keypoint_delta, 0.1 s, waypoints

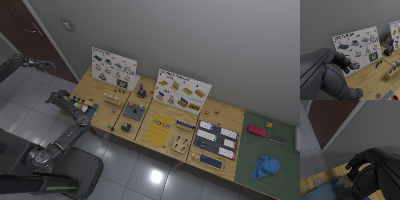R -700 1258 643, 0 100 1, -19 -1 98, 37, tips 13 14 105, 20 65 106, 7 62 104, -9 34 56, -18 33 50. L -715 1031 747, 53 76 -37, -58 0 -81, 41, tips 13 -13 105, 20 -66 106, 5 -66 105, -9 -34 55, -18 -32 50. Base. Camera 1382, 0 90 44, 100 0 0

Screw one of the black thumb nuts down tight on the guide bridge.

R509503514501501492498501504t500500500i500500500m501513503r500500499l500500500 L503501501496500497502500505t500501500i500500500m500500500r500500500l500500500
